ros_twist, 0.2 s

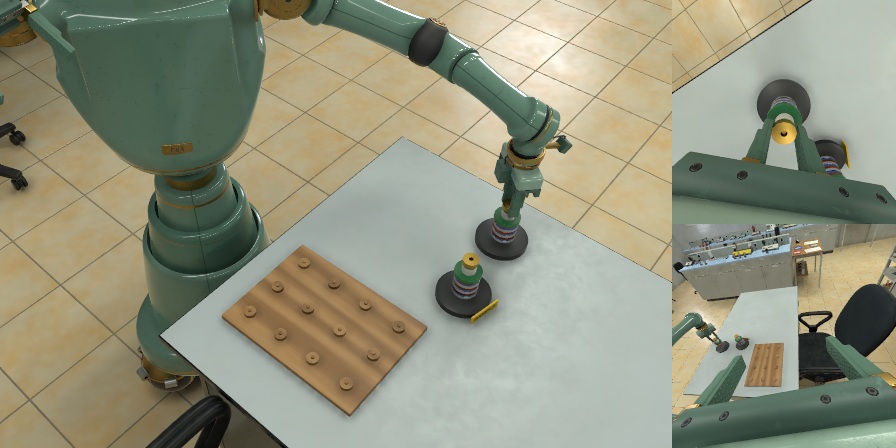R 411 -131 580, 59 65 -48, 75 -66 4, 110. L 346 640 115, 1 -1 -100, 100 -6 1, 30. Base. Camera 1210 119 1106, -66 12 -74, 19 98 0

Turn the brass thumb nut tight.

right_twist: {linear: {x: 0.000, y: 0.000, z: 0.000}, angular: {x: 0.00, y: 0.00, z: 0.00}}
right_gripper: {position: 0.110}
left_twist: {linear: {x: 0.000, y: 0.001, z: -0.002}, angular: {x: 0.02, y: -0.04, z: -1.86}}
left_gripper: {position: 0.021}
cmd_vel: {linear: {x: 0.000, y: 0.000}, angular: {z: 0.00}}
